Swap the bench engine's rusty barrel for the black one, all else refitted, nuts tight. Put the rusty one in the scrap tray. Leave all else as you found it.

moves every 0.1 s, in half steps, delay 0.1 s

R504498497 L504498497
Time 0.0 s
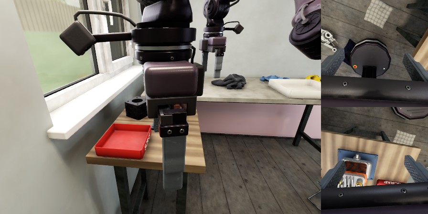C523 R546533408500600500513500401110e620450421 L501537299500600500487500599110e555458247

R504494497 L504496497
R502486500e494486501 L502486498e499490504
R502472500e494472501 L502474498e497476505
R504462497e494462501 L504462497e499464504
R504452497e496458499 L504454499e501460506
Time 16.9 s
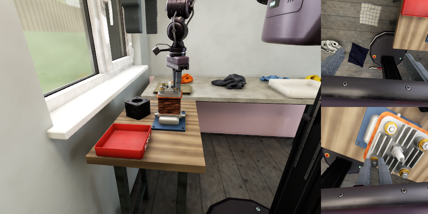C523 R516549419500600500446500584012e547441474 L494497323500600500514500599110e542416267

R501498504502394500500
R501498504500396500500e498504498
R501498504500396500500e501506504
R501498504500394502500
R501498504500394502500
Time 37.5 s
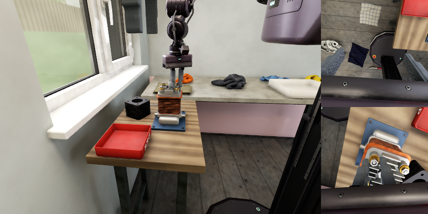C523 R516548419500600500400500492020e548444476 L494497323500600500514500599110e542416267

R502498500500614502500
R502500502500614500500e501518506
R502500502500614500500
R502500500500614500500
R502498500500614502500e501514504
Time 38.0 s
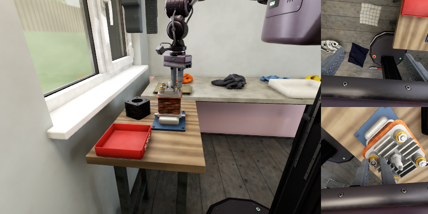C523 R516548420500600500447500585020e549449478 L494497323500600500514500599110e542416267

R502498500500616502500
R502498500500616500500
R502500500500614500500e498512500
R502500500500614500500
R502498500500614502500e497496496
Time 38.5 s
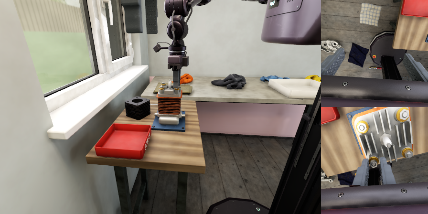C523 R516548419500600500560500580020e549453479 L494497323500600500514500599110e542416267

R502498502500614502500e497492496
R502498500500614500500
R504500499500614500500e498510500
R504500501500614500500e497494496
R502498500500614500500
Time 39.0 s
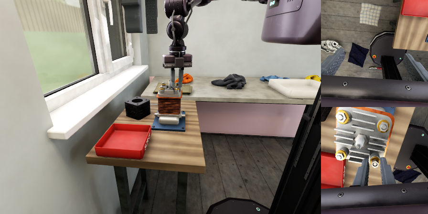C523 R516548420500600501600500495020e549452479 L494497323500600500514500599110e542416267

R502498500500614500500e498506498
R502500500500614502500e498496498
R502498500500606502480e498492498
R502498500500566500500
hold
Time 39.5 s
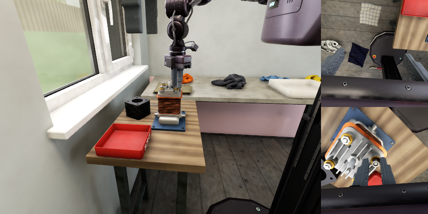C523 R516548420500600501548501412020e549452479 L494497323500600500514500599110e542416267

R502500500500504500500
hold
hold
R501500504500490500500
R501500504500450500500
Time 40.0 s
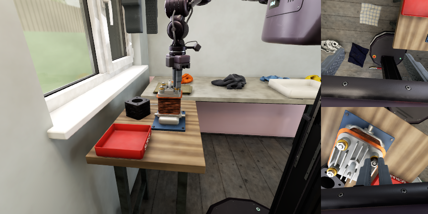C523 R516548419500600500544500410012e549452479 L494497323500600500514500599110e541416267

R501500504500408500500e497484496
R501500504500390500500
R501500504500386500500
R501500504500384500500e497482494
R501500504500384500500
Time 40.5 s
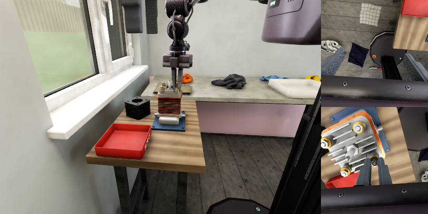C523 R516548419500600500597500478012e549448478 L494497323500600500514500599110e541416267

R501500504502384500500
R501500504502384500500e492482489
R501500504500384500500
R501500504500384500500e494478487
R501498504500384500500
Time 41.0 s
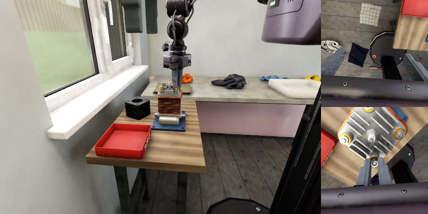C523 R516548419500600500565500576012e548443476 L494497323500600500514500599110e541416267

R501498504500384502500
R501498504500384502500
R501498504502384500500e495498495
R501498504502384502500
R501498504500384502500e500496498
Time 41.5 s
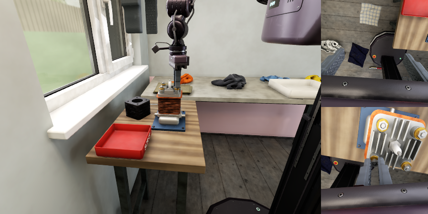C523 R516548419500600500454500589012e548441475 L494497323500600500514500599110e542416267

R501498504500384500500e497500496
R501498504500386500500
R501498504500384500500e498502498
R501498504502384500500
R501498504500384502500
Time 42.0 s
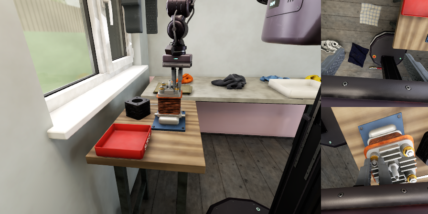C523 R516548419500600500401500511012e547440474 L494497323500600500514500599110e541416267

R501498504500384500500
R501498504502384500500
R501498504502392502500
R501496504500432500500
R501492504500476500500
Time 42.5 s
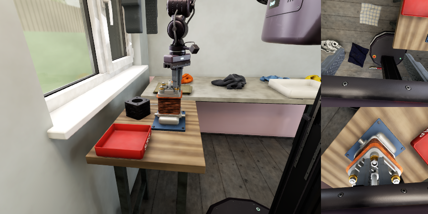C523 R516548419500600500438500422012e547436472 L494497323500600500514500599110e541416267

hold
hold
hold
hold
R502492502
R502482502500504500500
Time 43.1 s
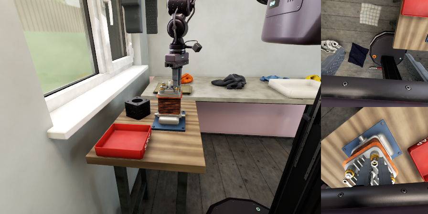C523 R516547420500600500441500419012e548435472 L494497323500600500514500599110e541416267

R500468510500530500500
R498460523500560500500
R495468531500584500500
R494484537500600500500e523524531
R492494540500606502500e521532529
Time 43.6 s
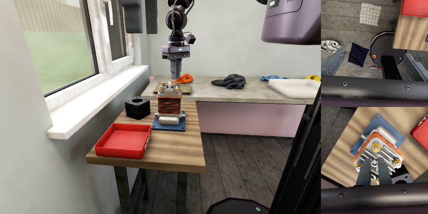C523 R514539425500600500409500458012e554436479 L494497323500600500514500599110e542416267

R492502540500606502500
R492506540500604500500
R492510540500604500500
R494514537500606500500
R494518537500606502500e509516509
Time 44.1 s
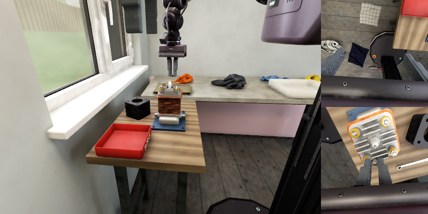C523 R511541437500600500422500563012e560444485 L494497323500600500514500599110e542416267

R492522538500606502500
R490522538500604502500
R494528539500604500500
R494532539500606500500
R492536538500606502500
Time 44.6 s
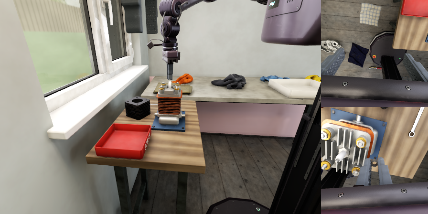C523 R509548447500600500502500600012e563450488 L494497323500600500514500599110e542416267

R492542538500606500500e501522504
R492550540500606500500e496522501
R492558538500604502500
R494570535500602502500
R494580535500598500500
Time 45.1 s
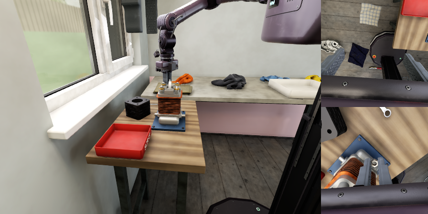C523 R506562458500600500586500552012e564459489 L494497323500600500514500599110e541416266

R495592531500584500500
R496600523500566502500
R498594514502542502500e470546476
R499578506502522502500e472538476
R500548500e479528481
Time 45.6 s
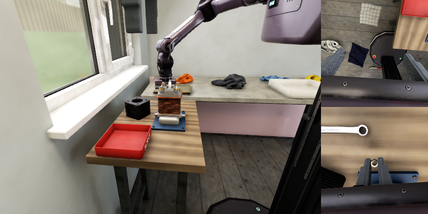C523 R505590465500600501600500491012e558471485 L494497323500600500514500599110e542416267

R504526499500502500510
hold
hold
R502500498
hold
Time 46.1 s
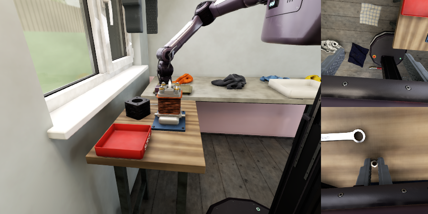C523 R505593465500600501599500490017e557473483 L494497323500600500514500599110e542416266

hold
hold
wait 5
R504484497
R504468497
R502446498500504500500
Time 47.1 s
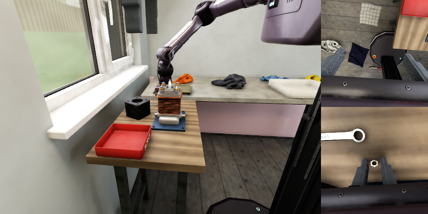C523 R505591464500600501599500490022e558472485 L494497323500600500514500599110e542416267

R501426494500510500500
R500410486500520500500
R501404480500532500500
R500404472500546500500e507468507
R499408466500558500500e500472502
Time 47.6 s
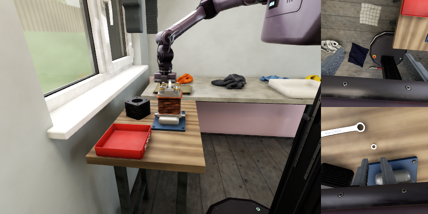C523 R505569461499600501595501470022e564463489 L494497323500600500514500599110e542416267

R497412456500570500500e491478497
R496420452498580498500e485478492 Le497502505
R496428448498588498500e475464486 Le496502503
R495440446500590500500e468448479
R497456446500592500500e465446473
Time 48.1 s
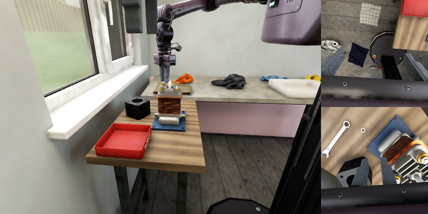C523 R503547449500600500551500414022e561453487 L494497323500600500514500599110e541416266

R498470448500590500500e468464475
R497496458500572500500e468494477
R499520470498550500500e475512484
R500532486498528500500
R502532498500510500478
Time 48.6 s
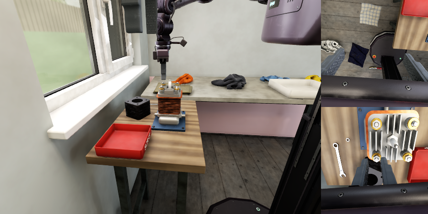C523 R502547438500600500487500401022e554451483 L494497323500600500514500599110e541416266

R502520500500500500500
hold
hold
hold
hold
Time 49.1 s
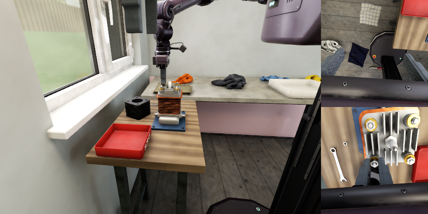C523 R502549438500600500487500401012e554452482 L494497323500600500514500599110e542416266

hold
hold
R502498500500454500500
R502498500500408500500
R502498500500392500500e492482491
R502498500500390500500
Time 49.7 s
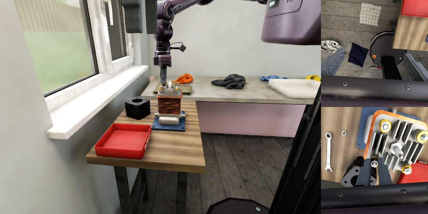C523 R502549438500600500550500413012e553450482 L494497323500600500514500599110e542416266

R502498500500390500500
R502498500500390500500e492482491
R504498499500390500500
R504498499500390500500
R504498499500390500500
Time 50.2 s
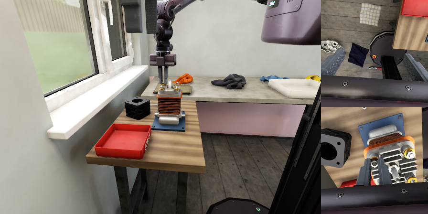C523 R502549438500600500599500490012e552446480 L494497323500600500514500599110e541416266

R504498499500390500500e495496495
R504498499500390500500
R504498499500390500500e498504500
R504498499500390500500
R504498499500392500500e495502497
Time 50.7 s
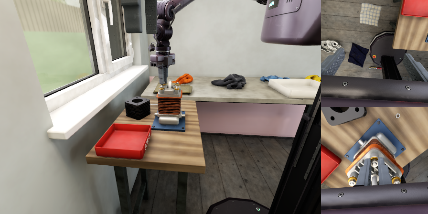C523 R502549438500600500558500581012e552445480 L494497323500600500514500599110e542416266

R504498499500390500500
R504498499500390500500e495500497
R504498499500390500500e496508499
R504498499500390500500
R504498499500392500500e495504497
